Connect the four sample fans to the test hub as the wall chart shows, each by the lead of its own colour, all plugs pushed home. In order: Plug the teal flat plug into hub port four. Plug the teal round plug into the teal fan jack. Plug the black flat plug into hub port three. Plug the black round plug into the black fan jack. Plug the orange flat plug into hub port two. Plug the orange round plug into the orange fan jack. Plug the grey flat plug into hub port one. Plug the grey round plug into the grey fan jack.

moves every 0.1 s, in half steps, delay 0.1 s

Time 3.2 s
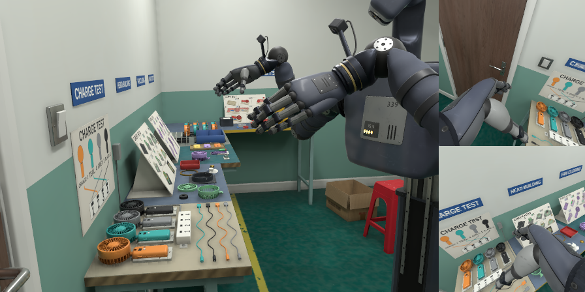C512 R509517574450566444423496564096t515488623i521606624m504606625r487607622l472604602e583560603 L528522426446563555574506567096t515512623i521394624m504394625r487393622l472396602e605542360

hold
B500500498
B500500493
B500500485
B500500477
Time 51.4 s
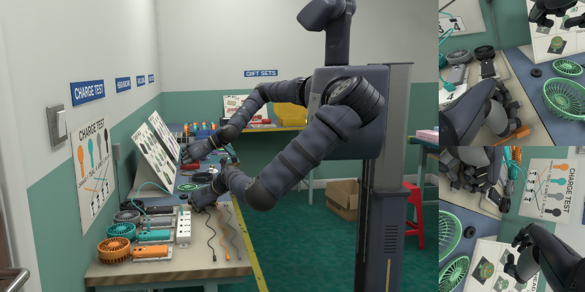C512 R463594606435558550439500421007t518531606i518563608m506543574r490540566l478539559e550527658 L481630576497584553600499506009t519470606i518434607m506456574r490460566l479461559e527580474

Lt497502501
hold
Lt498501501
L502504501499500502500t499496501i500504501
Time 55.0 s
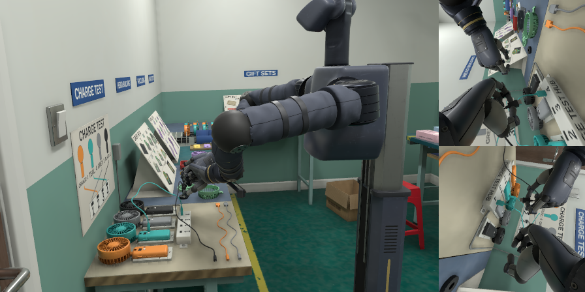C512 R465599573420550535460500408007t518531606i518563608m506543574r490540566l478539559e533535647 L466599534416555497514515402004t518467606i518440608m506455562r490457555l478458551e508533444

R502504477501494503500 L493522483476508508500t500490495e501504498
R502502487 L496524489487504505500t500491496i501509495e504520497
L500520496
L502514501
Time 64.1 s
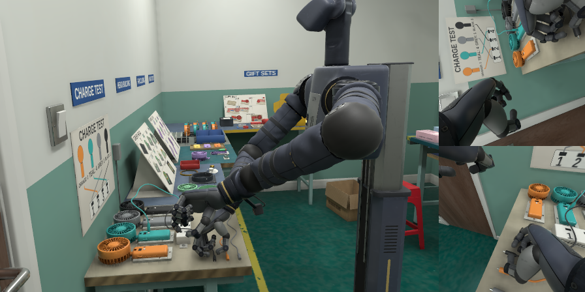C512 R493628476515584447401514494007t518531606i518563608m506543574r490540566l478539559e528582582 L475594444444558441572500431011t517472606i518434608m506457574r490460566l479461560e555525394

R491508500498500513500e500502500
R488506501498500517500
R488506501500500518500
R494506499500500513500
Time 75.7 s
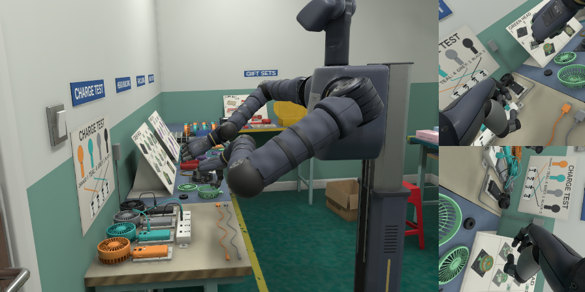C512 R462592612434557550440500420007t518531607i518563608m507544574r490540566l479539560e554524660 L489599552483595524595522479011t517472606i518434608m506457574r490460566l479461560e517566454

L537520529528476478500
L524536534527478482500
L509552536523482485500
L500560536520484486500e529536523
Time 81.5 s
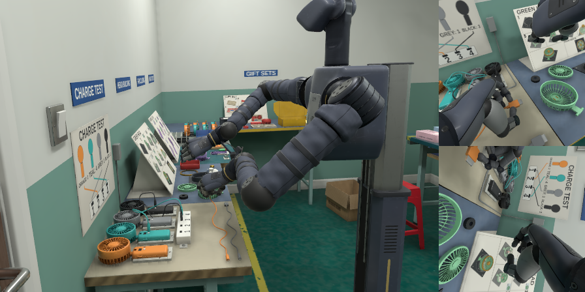C512 R462592612434557550440500420007t518531607i518563608m507544574r490540566l479539560e554524660 L487612569479589541597524497003t518467606i518440608m507457565r490460559l479460553e522576465

R501502489500498500500 L482464451477522547500t501483490i504517489m500499498
R502504477500496500500 L482466451477522547500t501484491i503516490r500499499l500499499
R506506461502492501500 L483468452477520547500t502483491i502517489
R506508447501490503500 L483468449476520544500t502481489i504519487m500499499r500499499l500499499e488462447
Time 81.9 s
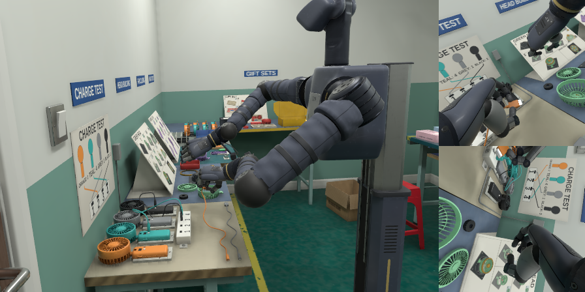C512 R462592608433557548441500419007t518531607i518563608m507544574r490540566l479539560e551525659 L482604557454583531580554475004t518467606i518440608m507456563r490459557l478459551e519569454

R506510438501490503500 L483472449474522540500t502482490i504518488r499499499e486454446
R507510436503488504500 L482478451471522537500t502484491i504516489e489454450
R507510435503486504500 L481488453464520529500t501489494i503512492m500499499r500499499l500499499e488450456
R507510435501488503500 L480494455457518524500t500492496i502510494m500500499r500499499e486444464
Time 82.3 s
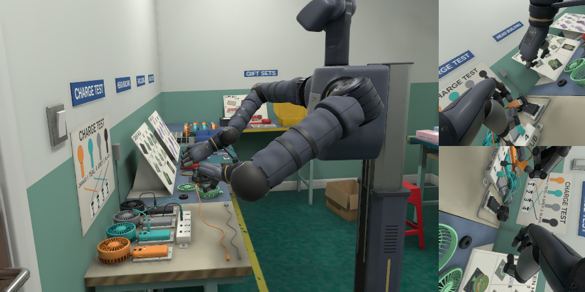C512 R463594594428555543449500414007t518531607i518563608m507544574r490540566l479539560e544528655 L477598546434572523556567451004t518467606i518440608m507455562r490458556l478458551e516558443

R507510436500488504500 L479498456453518519500e485440471
R507512436500488504500 L480502455449516517500e485438477
R507510435503486504500 L480504455448516515500e485436481
R507510435503486504500 L480504455448516515500e486438487
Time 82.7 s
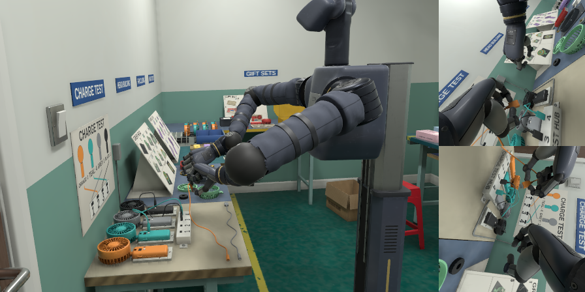C512 R465597580423552536457499410007t518531607i518563608m507544574r490540566l479539560e535531649 L472598536426567507538550422004t518467606i518440608m507455561r490457555l478457550e513545437

R507510436501488503500 L480504455450516516500t501490495i502511493m500500501l500501501e488436488
R506510438501488503500 L482504455450516516500t501491496i502510494e490440493
R506510438501488503500 L484506456451516514500e492446498
R508510444501490503500 L484510461456514512500e493454501
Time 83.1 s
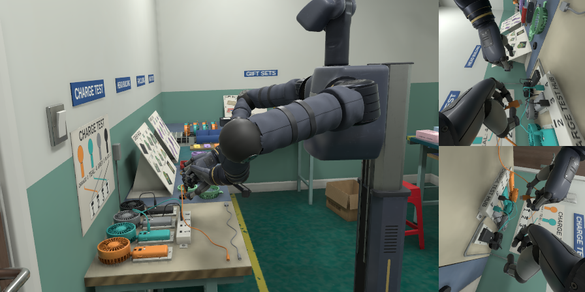C512 R466599565419550529466500406007t518531607i518563608m507544574r490540566l479539560e527535642 L467598525418557493522520405004t518467606i518440608m507455562r490457555l478458551e511532435

R505506458501492503500 L487518471469510509500t500490495l501500500e499486497
R503504475502494501500 L494524481479506506500t500491496e504514495
R501502489 L498524490490502502500e505520494
L499518497e503516499
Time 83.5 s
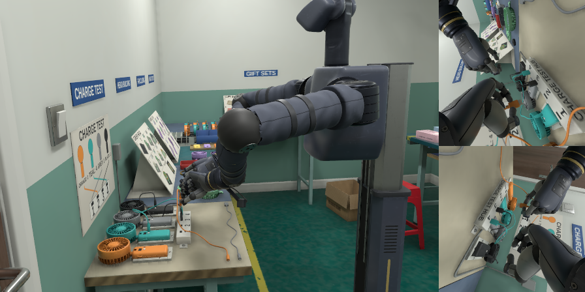C512 R467600557417549526471501404007t518531607i518563608m507544574r490540566l479539560e524536638 L465602519414549487515500401004t518467606i518440608m507455562r490457555l478458551e511532435

Le501510503
L501502503
hold
hold
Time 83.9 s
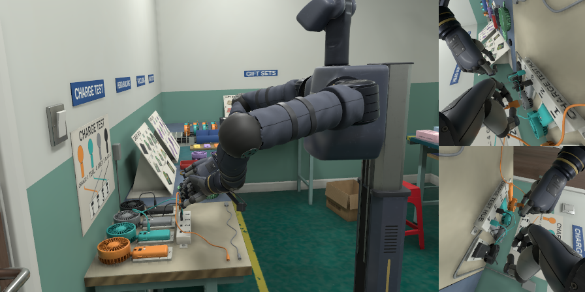C512 R466600557417549526471501404007t518531607i518563608m507544574r490540566l479539560e524536638 L465604519414549487515500401004t518467606i518440608m507455562r490457555l478458551e512534435

L500510500494502499500
L499520502488502497500
L501528503483502494500e490500520
L501534503481502493500e494512517
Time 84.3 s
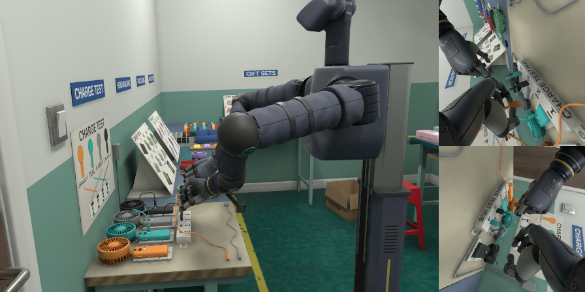C512 R467600557417549526471501404007t518531607i518563608m507544574r490540566l479539560e524536638 L465608519415550484514491401004t518467606i518440608m507455562r490457555l478458551e510533438

L501534503487502496500
R501498498 L500528500492502498500
L502522501
L502518501
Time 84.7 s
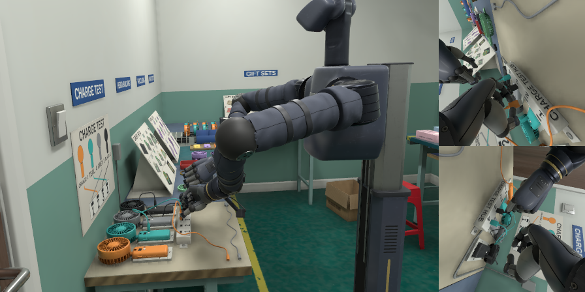C512 R467600557417549526471501404007t518531607i518563608m507544574r490540566l479539560e524536638 L465615520416550482512484402005t518467606i518440608m507455562r490457555l478458551e510537440

L500512500
L500510500i502511493
L499508502503500499500t501488494i503512492
L496506503504500500500t501486493i503514490
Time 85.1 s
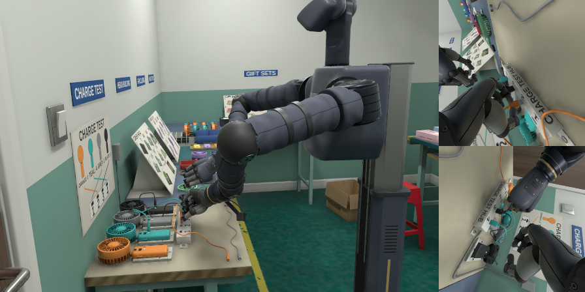C512 R467600557416549526471501404007t518531607i518563608m507544574r490540566l479539560e524536638 L465616520416551482512485402005t518467607i518441608m507455562r490457555l478458551e510539440

L497504501511500501500t502484492i504516489
L501504498514500503500t502486493i501514491
L500504496519498503500t503484492i502516490
L498504495517498502500t504481489i504517488
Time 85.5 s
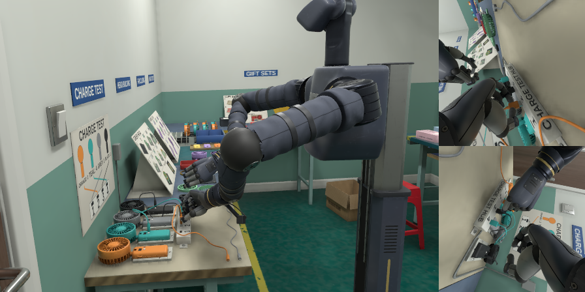C512 R467600557416549526471501404007t518531607i518563608m507544574r490540566l479539560e524536638 L465617520415551487512495401005t517468607i518441607m507455562r490457555l478458551e513543436

L500506496511500501500t504479488i505519487
hold
L501508498
L499510497
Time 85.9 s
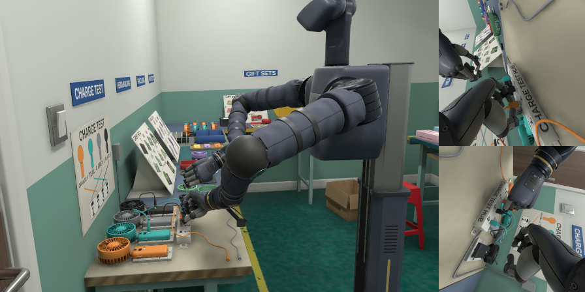C512 R467600557416549526471501404007t518531607i518563608m507544574r490540566l479539560e524536638 L465617519415551490512500401005t516467607i518441607m507455562r490457555l478458551e515545434

R498502499 L500514496
L500516496e501506503
L501520494e500506504
L501522494
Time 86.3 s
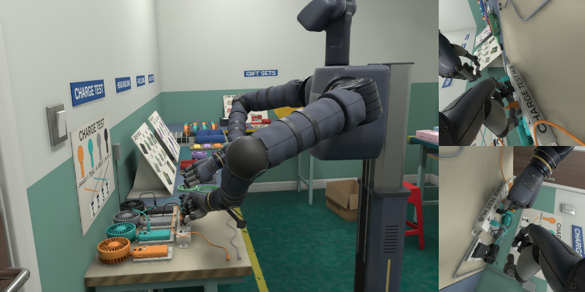C512 R467600557416549526471501404007t518531607i518563608m507544574r490540566l479539560e524537638 L465619519414551490512500401005t517467607i518441607m507455562r490457555l478458551e515546435

L503520495
L503520495
L501520494
hold
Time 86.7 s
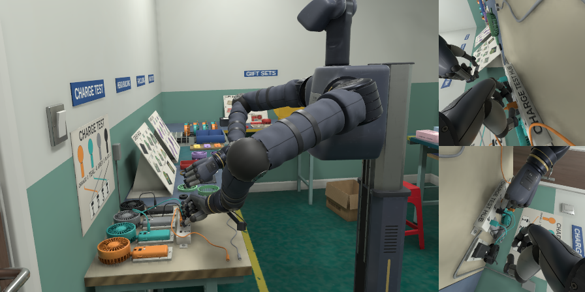C512 R467600557416549526471501404007t518531607i518563608m507544574r490540566l479539560e524537638 L465620519414551490512501401005t515467607i518441607m507455562r490457555l478458551e515547435

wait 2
L500512496
hold
R498500499 L500508496t503489495i502510494
L499502497t499500500i500501500
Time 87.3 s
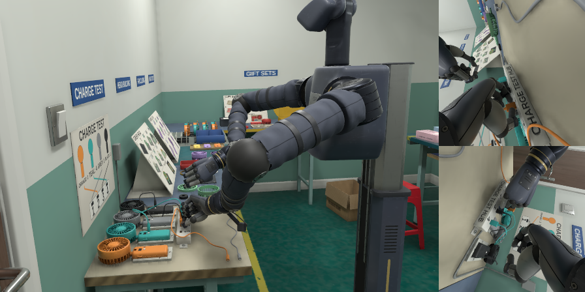C512 R467600557416549526471501404007t518531607i518563608m507544574r490540566l479539560e524537638 L465620519414551490512500401005t516467607i518441607m507455562r490457555l478458551e515547435

L501500498t500502500i500499500
R500500500 L501498498t500503501i500497500
hold
Lt500501500
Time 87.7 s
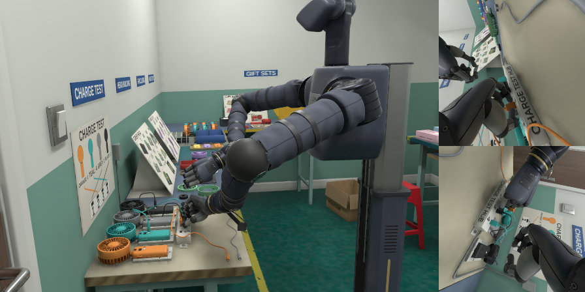C512 R467600557417549526471501404007t518531607i518563608m507544574r490540566l479539560e524537638 L466620519415551490512500401007t515469607i518440608m507455562r490457555l478458551e515547435

L502494501t501499499m500501504r500501502l500501501
L508488502i499499500m500501506r500502506l501502505
L516478499t502499499r500501505l500502504
L526466497m500500506r500500505l501501506
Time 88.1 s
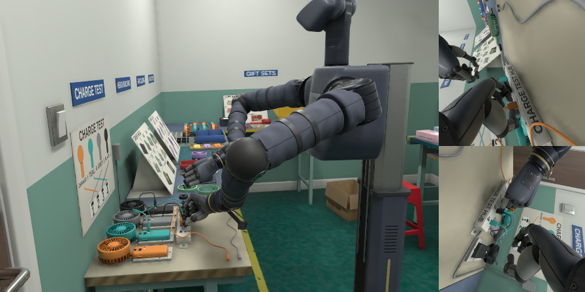C512 R467600557417549526471501404007t518531607i518563608m507544574r490540566l479539560e524536638 L466619519415551490512500401008t516469607i518438608m507456566r490458557l478459552e515546434

R503500495496502498500 L529448490m500500506r500501504e501466480
R510498485492506494500 L528430478r500501505l501501504e504448469
R517496470484512488500 L525428459500494500500r500501503l500500502
R526496452474516481500e480510472 L520436436501488498500m500500501r500500502
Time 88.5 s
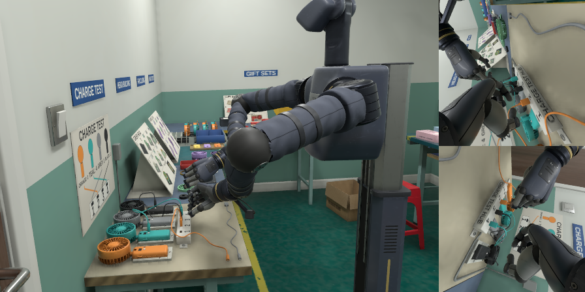C512 R468600555419553526468497405007t518531607i518563608m507544574r490540566l479539560e523538636 L473606515415551489513500401007t517469606i518437608m507456573r490460565l479461559e517536426

R531496442468522473500 L514454413501480498500t500503500i500498500l500500501
R533494436465524472500 L505474398501474498500e552478434
R534494434463526471500 L501486389502470496500
R535496437463526471500 L500488386502470496500m500500501e575496432
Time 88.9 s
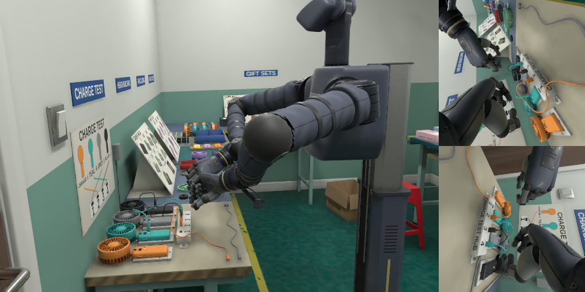C512 R474600543433571523453484413007t518531607i518563608m507544574r490540566l479539560e519541630 L475597498418552478526501403010t517471606i518435608m507456574r490460566l478461560e525531415

R535496437463524471500 L500488386501470498500
R535496437463524471500 L502490387499468497500
R534496439463526471500e491534460 L500490386500468496500
R533498441463526471500 L500488386502468496500
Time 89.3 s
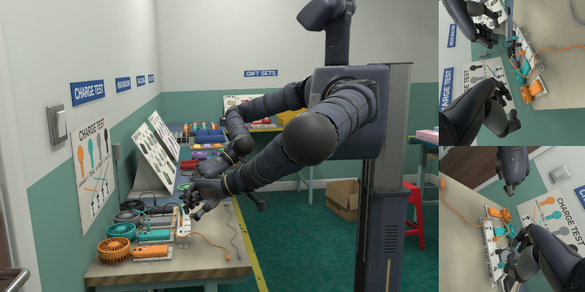C512 R484600527458590509430474433007t518531607i518563608m507544574r490540566l479539560e516551619 L476595469428555458550500413011t518472606i518435608m507456574r490460566l479461560e546529399

R534498439463524471500 L501490389501470498500
R534498439463524471500 L500490395501472498500e561484474
R534500439463524471500 L498490412501476498500
R534500439463524471500 L499492437501482498500
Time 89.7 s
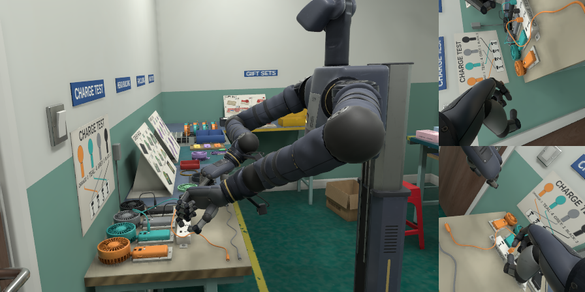C512 R492599513479597488414476455007t518531607i518563608m507544574r490540566l479539560e517561610 L476592444439557445568501427011t518472606i518435608m507456574r490460566l479461560e560526393

R533504442465524472500e515546461 L500496464499490497500
R530510443467524473500e517544461 L500498487498496499500
R525524445469522476500
R516544450475518479500
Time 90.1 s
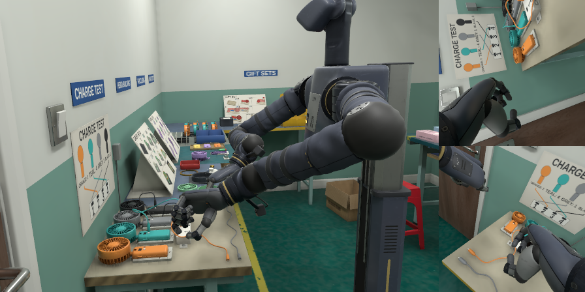C512 R500601499496594465403487477007t518531607i518563608m507544574r490540566l479539560e521572601 L476592438444558441572500431011t518472606i518435608m507456574r490460566l479461560e563525392

R510558456477514482500
R506562461480512486500e533542478
R502556468485510490500e527530482
R502540477490508493500 L500500500
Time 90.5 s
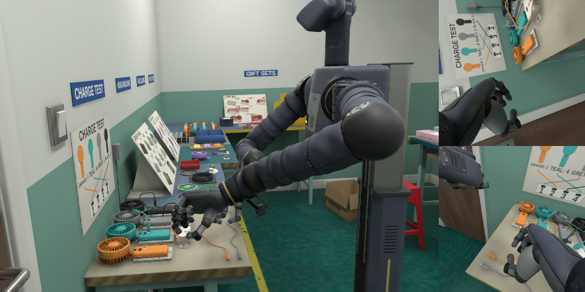C512 R502612490503588452401497488007t518531607i518563608m507544574r490540566l479539560e527579597 L476592438444558441572500431011t518472606i518435608m507456574r490460566l479461560e563525392

R501524489494504495500
R500508496
hold
hold
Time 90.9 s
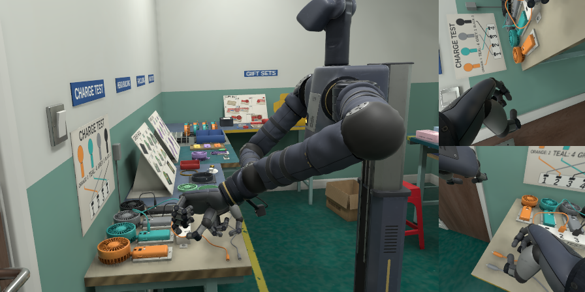C512 R502618486505585447400500492007t518531607i518563608m507544574r490540566l479539560e530582594 L476592438444558441572500431011t518472606i518435608m507456574r490460566l479461560e563525392

hold
R500510491500502496500
R500520478500504491500
R501530465502506487500
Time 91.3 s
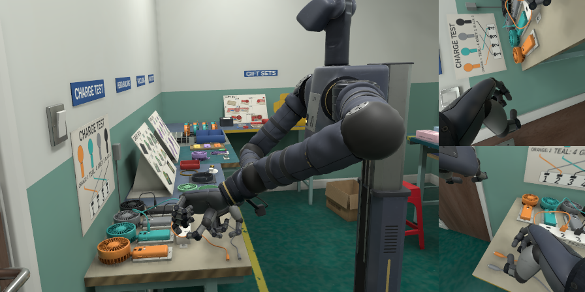C512 R502620484507584447400504493007t518531607i518563608m507544574r490540566l479539560e530583592 L476592438444558441572500431011t518472606i518435608m507456574r490460566l479461560e563525392

R501536461501506485500
R500534469502506487500
R500530482502504492500e502502477
R501522494
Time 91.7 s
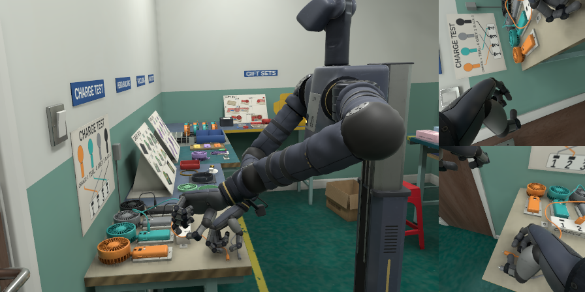C512 R503627477512584447401513497007t518531607i518563608m507544574r490540566l479539560e532585583 L476592438444558441572500431011t518472606i518435608m507456574r490460566l479461560e563525392

R498514499
R496508500498500504500
R491504500498500508500
R488502501500500513500
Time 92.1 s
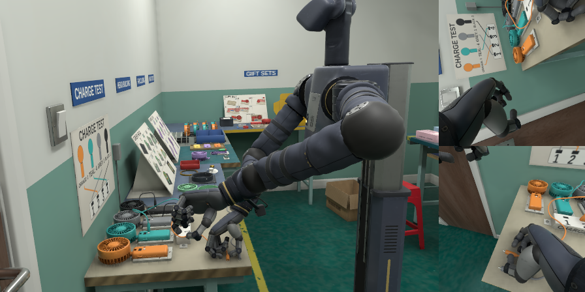C512 R502629476511584447401511497007t518531607i518563608m507544574r490540566l479539560e532585583 L476592438444558441572500431011t518472606i518435608m507456574r490460566l479461560e563525392

R487502500500500513500
R489506499500500513500
R494508499498500513500t499500499
R497506501
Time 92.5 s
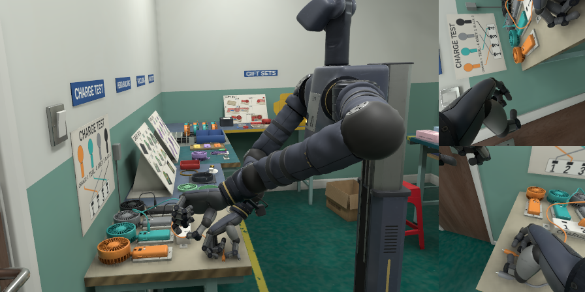C512 R499630476502585447400501497007t518531607i518563607m507544574r490540566l479539560e533586583 L476592438444558441572500431011t518472606i518435608m507456574r490460566l479461560e563525392

R499502502501500503500
hold
hold
hold
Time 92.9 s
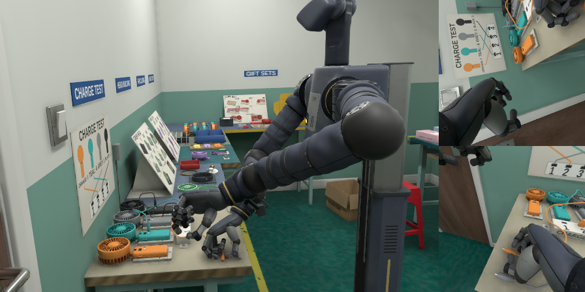C512 R499630476501585447400499497007t518531606i518563607m507544574r490540566l479539560e534586583 L476592438444558441572500431011t518472606i518435608m507456574r490460566l479461560e563525392

R498502499
R499502497t500504501i501496501
hold
Ri500495500
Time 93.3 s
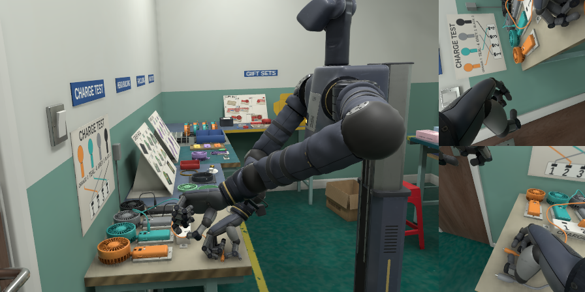C512 R499630476501585447400499497005t518533606i518561608m507544574r490540566l479539560e534586583 L476592438444558441572500431011t518472606i518435608m507456574r490460566l479461560e563525392

Rt499503500i500495500
Ri500495500
Ri501495500
Rt500501498i501497498
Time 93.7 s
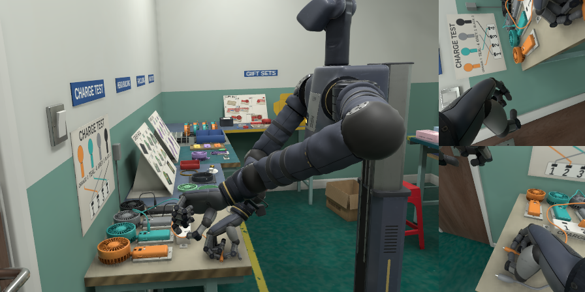C512 R499630476501585447400499497000t518535607i519556609m507544574r490540566l479539560e534586583 L476592438444558441572500431011t518472606i518435608m507456574r490460566l479461560e563525392

Rt501510494i502490493m500500497r500500497l500501498
Rt502517489i503484488l501500497
Rm500500497r500500497l501501497
Rt503517489m500500497r500500497l501501497
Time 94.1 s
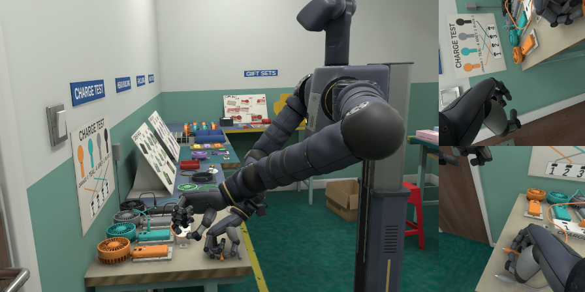C512 R499630476501585447400499497000t518536605i519555607m507544572r490540563l479539557e534586583 L476592438444558441572500431011t518472606i518435608m507456574r490460566l479461560e563525392

R500494500t502516490m500500497r500500497
R498482499501500503500t501512493i502488492m500500497l500500498
R493458501505496513500t501510494i502490493m500500497r500500497l500500498e479484503
R487438500506490523500t501506496i501493495m500500497l500500498e469474505
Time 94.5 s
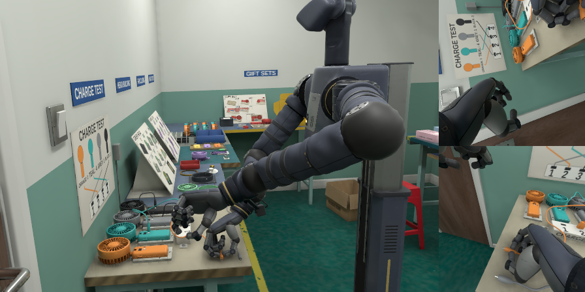C512 R498626476498586448400495496000t518536605i519555607m507544568r490540560l479540554e532585583 L476592438444558441572500431011t518472606i518435608m507456574r490460566l479461560e563525392

R477430502511484532500m500500497r500501497l500501498e465468507
R469432505516480541500t501506497m500500497l500501498e464464509 L499500502
R461444507517478546500m500500497r500501498e464464514 L495502502
R454458507517478548500e468464515 L489504504
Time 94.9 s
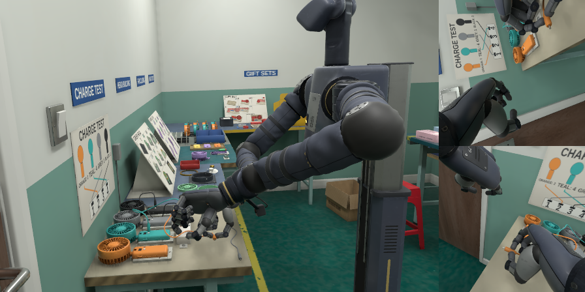C512 R490612477479587456408467480000t518536605i519555607m507544564r490541557l478541552e524577585 L476592438444558441572500431011t518472606i518435608m507456574r490460566l479461560e562525392

R452468508515478547500t501508496i502493495m500501498r499501499l500501499e472466517 L480506508499500502500
R451470509515478547500t501510495i502491494m500501499e475466519 L474508512496500503500
R451470509516478545500t501512494i502489493r500501499e477468520 L471510515
R453470510517478546500t502514492i502487491r500502499e478468518 L468510515498502504500
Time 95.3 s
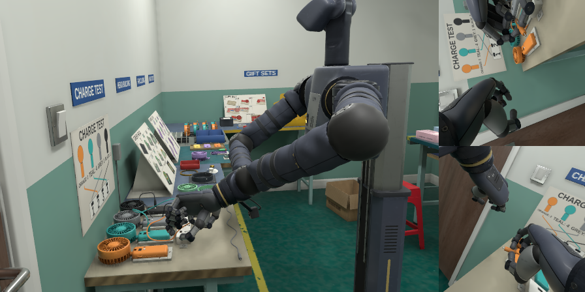C512 R479604479455580461429441460000t518536605i520555607m507545562r490542556l478542551e518570589 L470594440443556440572499431011t518472606i518435608m507456574r490460566l479461560e555526394

R453474510518478545500t502516491i502485490e479466516 L469510514498502504500
R452478508522478542500t502518490i503483488e478462514 L469510514496500503500
R452486508529480536500t502516491i503485490e475456506 L469510514496500503500
R452494508535482533500t502514492i503486490e472450498 L468510515
